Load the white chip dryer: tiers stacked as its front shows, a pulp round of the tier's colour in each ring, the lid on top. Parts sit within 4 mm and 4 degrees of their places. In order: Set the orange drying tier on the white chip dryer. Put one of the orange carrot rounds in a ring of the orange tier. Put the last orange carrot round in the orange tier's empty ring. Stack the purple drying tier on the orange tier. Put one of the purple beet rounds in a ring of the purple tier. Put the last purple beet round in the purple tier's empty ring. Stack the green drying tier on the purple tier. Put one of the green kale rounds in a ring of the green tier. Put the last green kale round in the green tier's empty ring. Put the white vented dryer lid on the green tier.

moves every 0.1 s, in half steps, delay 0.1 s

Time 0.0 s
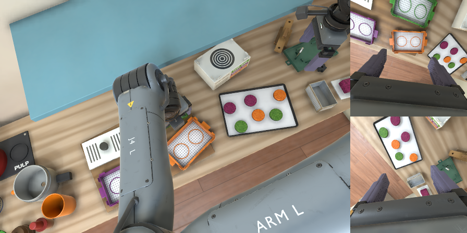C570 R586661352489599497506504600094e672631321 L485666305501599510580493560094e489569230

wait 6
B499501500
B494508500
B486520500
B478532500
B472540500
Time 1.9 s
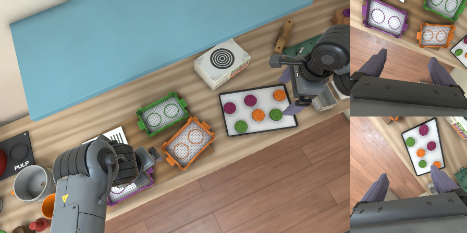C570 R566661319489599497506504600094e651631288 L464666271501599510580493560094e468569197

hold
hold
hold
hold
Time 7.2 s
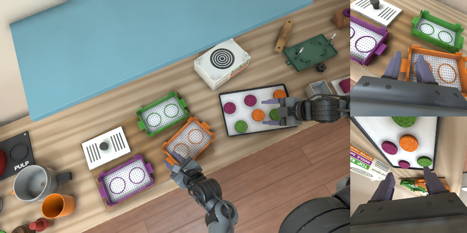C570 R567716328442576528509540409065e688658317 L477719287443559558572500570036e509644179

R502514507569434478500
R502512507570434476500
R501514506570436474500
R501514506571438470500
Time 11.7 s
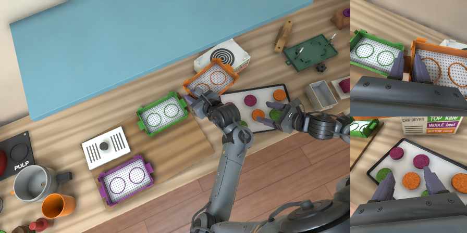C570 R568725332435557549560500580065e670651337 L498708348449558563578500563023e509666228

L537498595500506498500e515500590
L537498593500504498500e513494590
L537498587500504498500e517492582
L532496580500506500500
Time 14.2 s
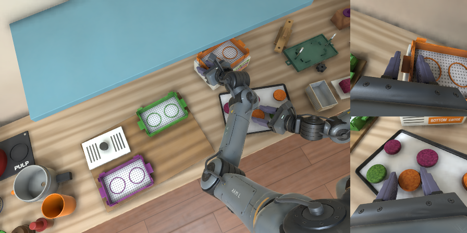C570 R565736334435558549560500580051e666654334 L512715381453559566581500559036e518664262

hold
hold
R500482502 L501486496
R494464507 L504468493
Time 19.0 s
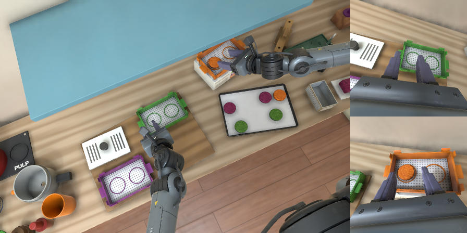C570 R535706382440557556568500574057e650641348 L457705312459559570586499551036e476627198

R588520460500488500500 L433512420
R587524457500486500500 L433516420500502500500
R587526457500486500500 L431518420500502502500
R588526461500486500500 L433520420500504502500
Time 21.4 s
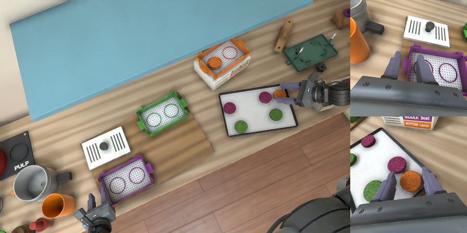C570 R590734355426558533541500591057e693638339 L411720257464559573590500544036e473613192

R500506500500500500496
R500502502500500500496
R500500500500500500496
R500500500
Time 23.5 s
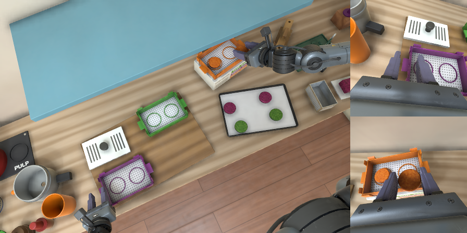C570 R547705394454558567583500556051e660641348 L411720257464559573590500544036e473613192

R468500529500510500500
R487502513500504500500
R497500503
hold
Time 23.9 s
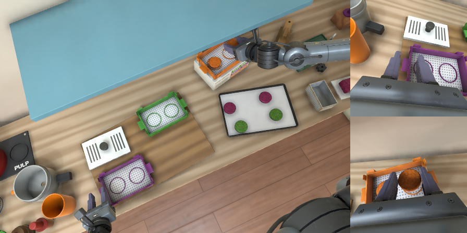C570 R541705399459558570586500550051e648642347 L411720257464559573590500544036e473613192

hold
R499510504
R499522506502502500500 L500502502
R499530506 L496512507
R499534506 L494526515500498500500
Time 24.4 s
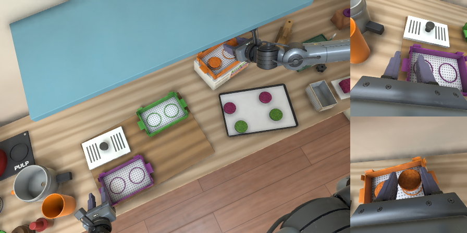C570 R541707400459558571587500550051e646643346 L411720257464559573590500544036e473614192

R499532504 L496534516
R500530502 L497536512
R500526500 L497534503
R500520498500500500510 L500528500498500500477
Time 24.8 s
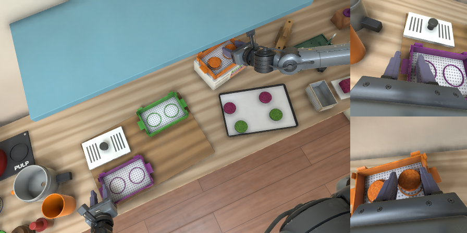C570 R541714401459558571587500550051e643644344 L410727260464558573589500545036e476622194

R502512500500500500506 L500516500
R500506500 L500508500
hold
hold
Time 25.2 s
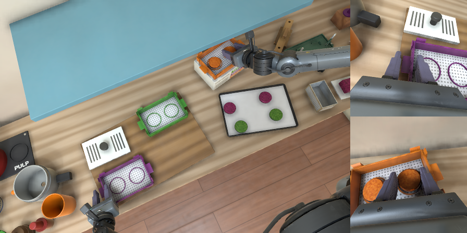C570 R540717401459557571587500550051e642645343 L410731260464559572589500545027e477627195

hold
R500500500
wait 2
R501484494 L502482500
R505468489 L506466508
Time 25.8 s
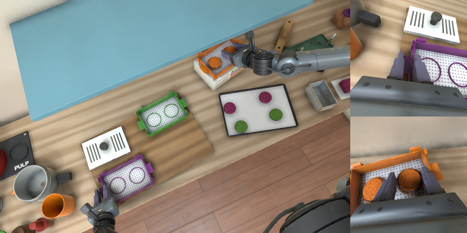C570 R540717401459558571587500550057e642645343 L410731260464559572589500545023e477627195

R509456482 L524458530e485454484
R513454472 L544458556502498499500e484454490
R529466456500494500500 L559462572502496499500
R546486439500488498508 L563466579
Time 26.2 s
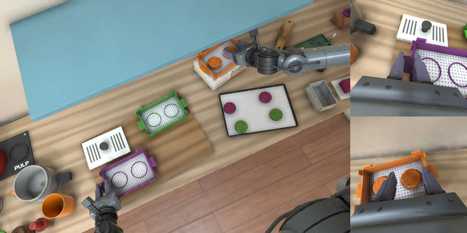C570 R542708397459558571587500550057e648643346 L416723267463559572589500546023e474617193

R557510427500486500500 L569472580500498498500
R560526422500486500500 L569474580
R561536420500486500500 L569476582500498500500
R558540421500484500500 L568478584502496499500
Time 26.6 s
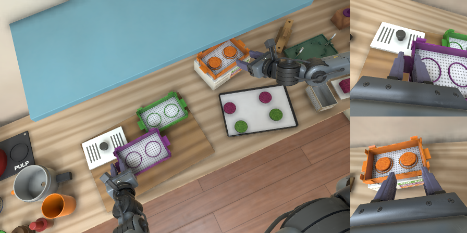C570 R554709381453558567581500558057e662642348 L430716285462559571588500548023e471613194

R560542422502484500500 L570478583
R560542422502486500500 L569478582500498498500
R555542427500486500500 L567478582
R548540436500486500500 L568478584502498499500
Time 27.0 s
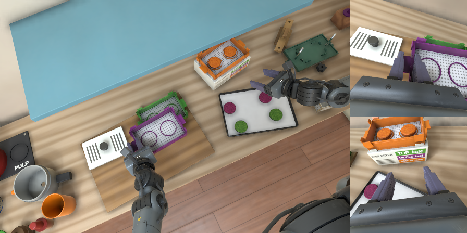C570 R567718363445557561574500567065e671642345 L446711303460559570587500550023e473621196

R536532451500490500500 L570478585502496499500
R523522466500494500500 L570478585
R510510486 L569478582500498500500
L566478584
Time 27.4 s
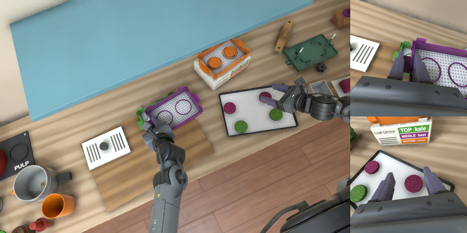C570 R576725352441557556569500573065e676644342 L461707321458559569586500552023e479635202

L568478584500496498500e541572559
L570480583
L572486583502498499500
L568492584502496500500
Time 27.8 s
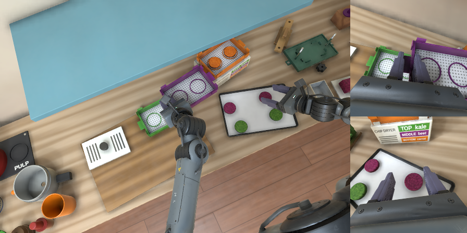C570 R576725352441557556569500573065e676645342 L477702340457559568584500554023e487650216

L568496584
L572498583500498498500
L570498583500498498500e551526597
L570498583502496500500e554518600
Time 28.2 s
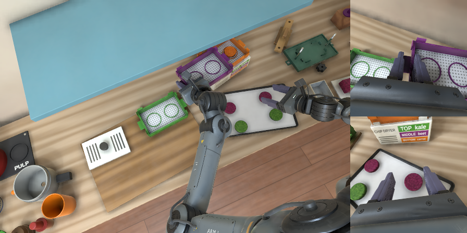C570 R576725352441557557569499573065e676645342 L492701359455559567583500556023e497659236

L567498580e551510597
L562498575500498498500e549502586
L547498554e540498565
L531498534e527498542
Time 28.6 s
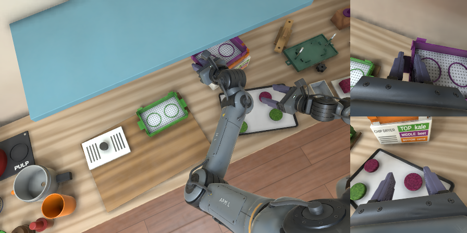C570 R576725352441557557569499573065e676645342 L507701377453559566581500558023e508662257

L513500515500500500500
hold
L500500500
R500500500
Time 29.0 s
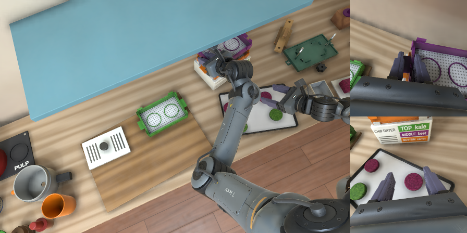C570 R576725352441557556569500573065e676645342 L511701381453559566581500558023e512661263

hold
hold
R499512506 L500510498
R498524510500500502496 L501520496
R498534510 L503522497
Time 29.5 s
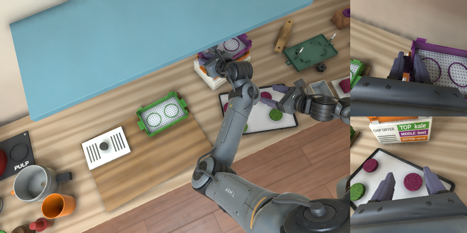C570 R576727353441557556569500573065e675645342 L511702381453559566581500558023e512661262

R498536510 L502520499
R498532508 L500518498
R500524502500500500496 L500514500500498500513
R500514498 L500510500
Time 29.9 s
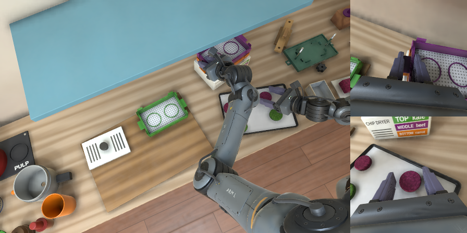C570 R575734354440557556569500573057e673648340 L511707381453559565581500558023e513662262

R502506500500500498496
L500502500
R500500502500500500496
hold
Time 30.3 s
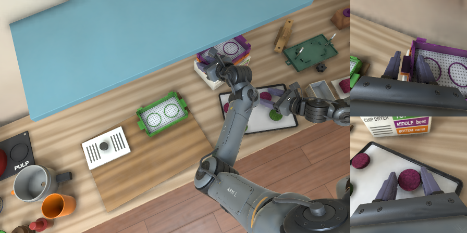C570 R576736354440557556569500573051e672648339 L511708381452559565581500559036e514662262

R500500500500500500496
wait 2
R500484500 L503484497
R495466503 L504466493
R475448517 L499454487
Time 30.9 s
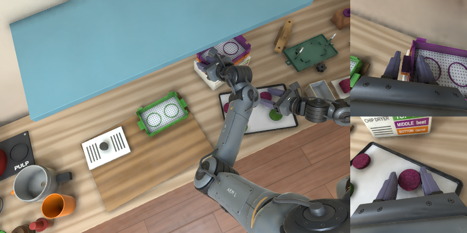C570 R576734354440557556569500573051e673648339 L512706380452559565581500559036e513662262

R456438528500502500500 L487452476500502500500e459490482
R440432537 L458470459e441488455
R430432541 L432494442500504500500
R428432542 L421512434500506500500
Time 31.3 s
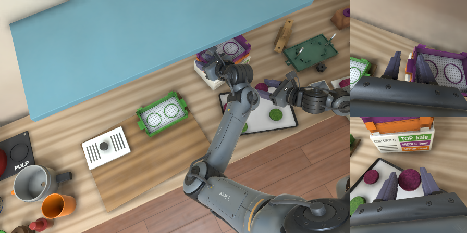C570 R567721360441557557569500572051e672643344 L508697375453559566581500558036e505660257

R428432542500502502500 L420516431
R430432545 L418518431500504500500
R429436547 L418522433500506500500
R422448549 L418526433500506500500
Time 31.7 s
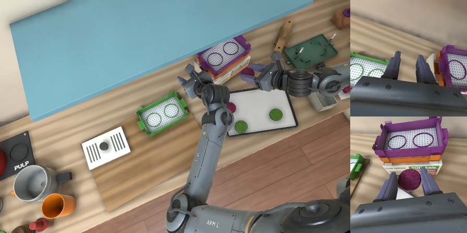C570 R551706370441557558570500571051e665639349 L490700360455559567583500555036e494658237

R418462550500502500500 L419528433502506500500e476474422
R418476550 L418530433e482474430
R423488547 L420534431500504500500e475466441
R439494539 L421534434500506500500e471460450
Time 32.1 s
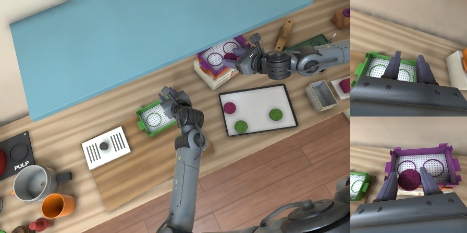C570 R534698381442557558571500571051e652638351 L472707345458559569585500552036e488651220

R461496524 L421538436500506500500e475462459
R483500510 L427540437500504500500
R497502503500502500500 L436538443500504500500
R502500500 L449528457
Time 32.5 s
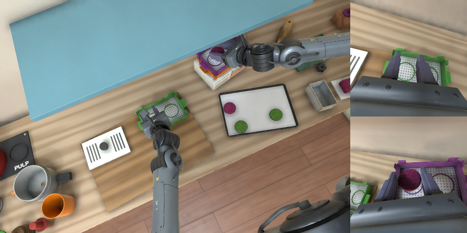C570 R524697387442557558571500571051e642638350 L455715331461559571588500548036e482643210

L465518473498502500500
L484510488
hold
hold
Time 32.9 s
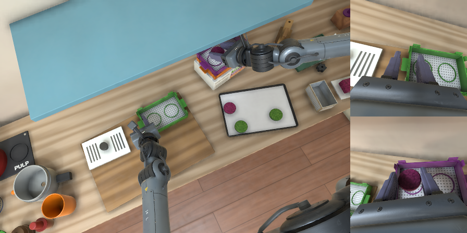C570 R524697387442557559571500570051e642638350 L446719324462559571588500547036e480640208

hold
hold
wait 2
L501500502
hold
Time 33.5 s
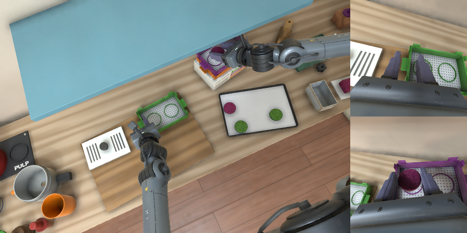C570 R524697387442557559571500570051e642638350 L447720324462559571588500547036e480640208

L500500500
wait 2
R497510503
R497522505500498498500
R495530505
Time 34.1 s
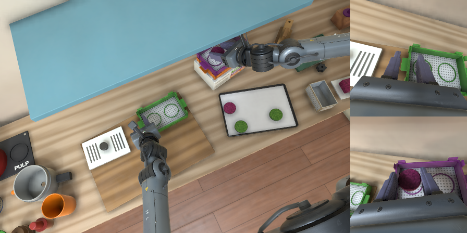C570 R524698387442557559571500570051e642638349 L447720324462559571588500547036e480640208

R497534505
R497534503
R500530502
R498524500
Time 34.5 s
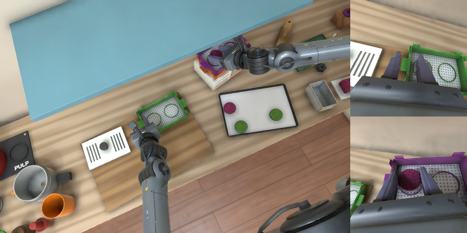C570 R523705388442557558571500571051e639640347 L447719324462559571588500547036e480640208

R500520500500500500510
R502512500500500500505
R500506500
hold
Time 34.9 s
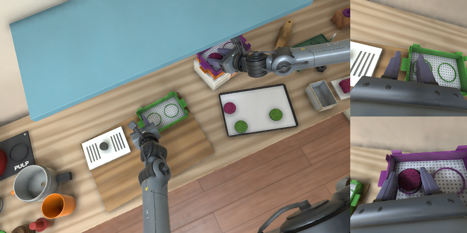C570 R523709388442557558571500571051e637641346 L447719324462559571588500547036e480640208

hold
hold
hold
hold
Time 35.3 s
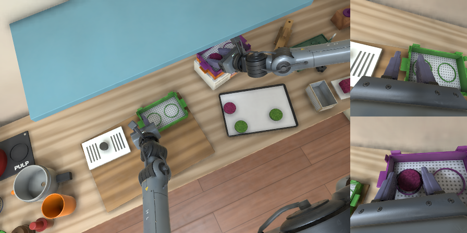C570 R523709388442557558571499571056e637641346 L447719324462559571588500547036e480640208

hold
R505486497
R508472492
R515460489
R518454484500498500500
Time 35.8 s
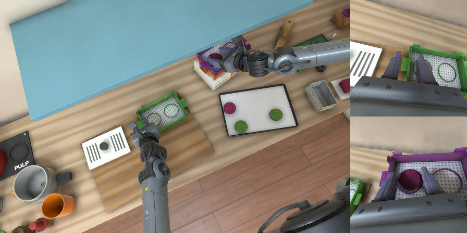C570 R524706387442557558571500571056e639640347 L447719324462559571588500547036e480640208

R521462464500494500500
R522480442500490500509
R525510424498486500500
R526536418498484500500
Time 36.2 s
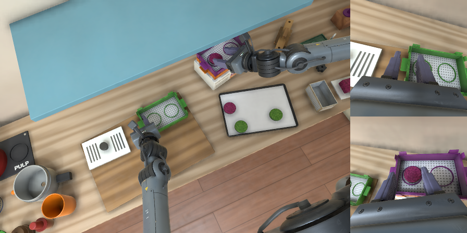C570 R529699379439557556567500574056e648638350 L447719324462559571588500547036e480640208

R524552419500484500500
R525560422500484500500
R523562421500484500500
R523562423500484500500
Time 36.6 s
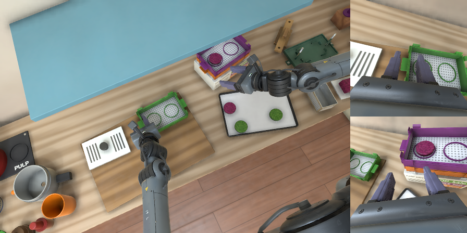C570 R534709361433558547558500582065e653641348 L447719324462559571588500547036e480640208

R521558429500484500500
R520552435500486500500
R516538452500490500500
R509524469500494500500
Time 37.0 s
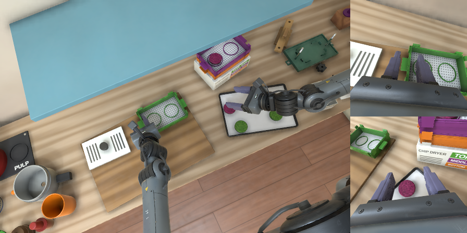C570 R539722345428558539548500588065e653646344 L447719324462559571588500547036e480640208

R503512486
hold
hold
hold
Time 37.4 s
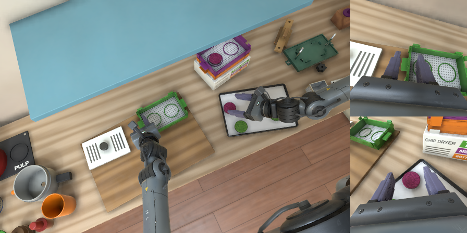C570 R540725341427558537546500589065e653648342 L447719324462559571588500547036e480640208

hold
hold
R501498502
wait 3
R493514502
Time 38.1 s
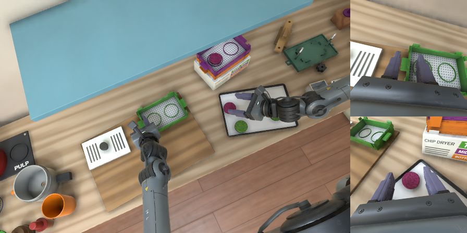C570 R540725341427558537546500589065e654647343 L447720324462559571588500547036e480640208

R486526505500498502496
R485534504
R486538505
R491534502
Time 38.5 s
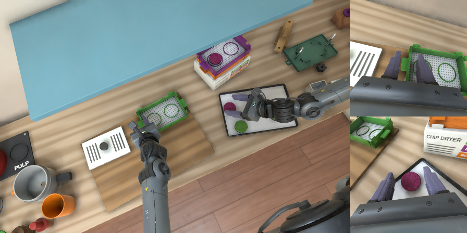C570 R538731343427557537545500589065e651649341 L447719324462559571588500547036e480640208

R496526499
R500514500500500500496
R502506500
R501502502500500500496
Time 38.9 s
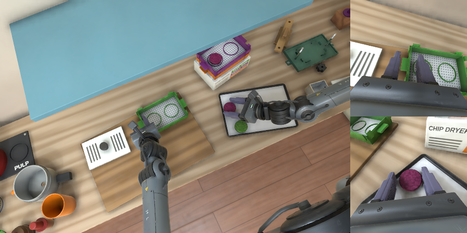C570 R537736343426557537545500589057e648652338 L447719324462559571588500547036e480640208

hold
R500500500500500500496
hold
R500500500500500500496
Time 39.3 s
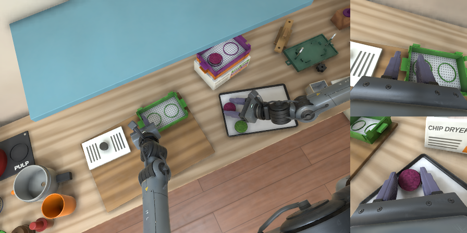C570 R537736343426557537545500589051e648652338 L447719324462559571588500547036e480640208

hold
R500492500
R500478502
R501458515500504500500
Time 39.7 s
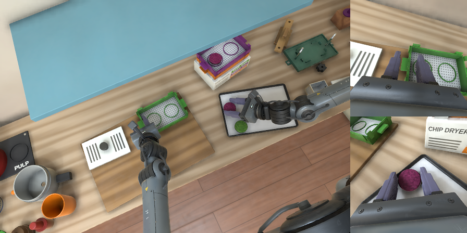C570 R537734343426557537545500589051e648652338 L447720324462559571588500547036e480640208

R501440531500512500500
R502430550500518500500
R503426564500522500500
R503424573500524500500
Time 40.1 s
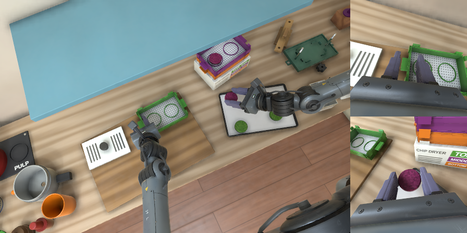C570 R537721351431557544554500584051e652647343 L447720324462559571588500547036e480640208

R503422573500524500500
R504426575500526500500
R505432580500526500500
R506446588500526500500
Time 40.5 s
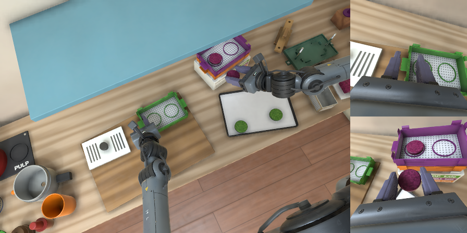C570 R538704368440557556569501573051e655642347 L447720324462559571588500547036e480640208

R508468596500526500500
R507484600500524500500
R506492596500522500500
R505494580500520500500
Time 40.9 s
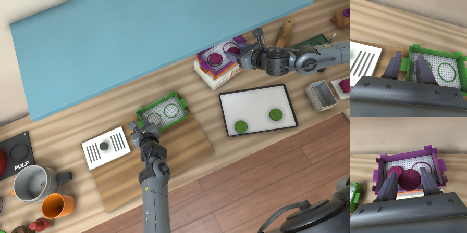C570 R540698389452557566581501558051e654640349 L447720324462559571588500547036e480640208

R503496554500514500500
R501498529500508500500
R501500513
hold
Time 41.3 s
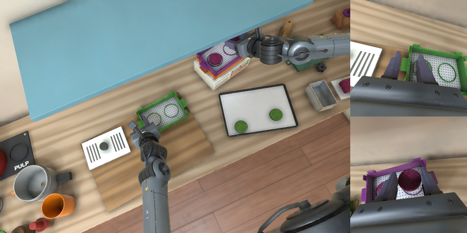C570 R541697400458558570586501550051e650640349 L447719324462559571588500547036e480640208

hold
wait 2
R500510502
R499520504502500499500 L500502502
R497530503 L496514509
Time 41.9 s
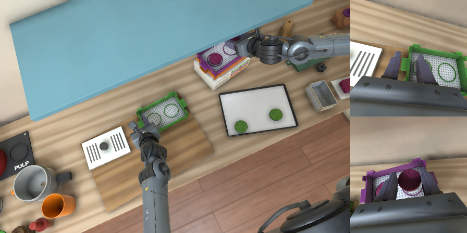C570 R541698400458558570586501550051e649640349 L447720324462559571588500547036e480640208

R497532503 L490526514502500500500
R501532504 L490534514
R501528502 L493538511
R500524500 L499536506
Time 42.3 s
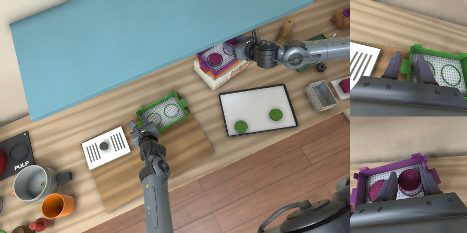C570 R540705401459557571586500550051e646641348 L445724327462558572588500547036e482644212

R500520498500500500510 L500530502500500500477
R500512498500500500506 L500518498
R500506500 L500506500
hold
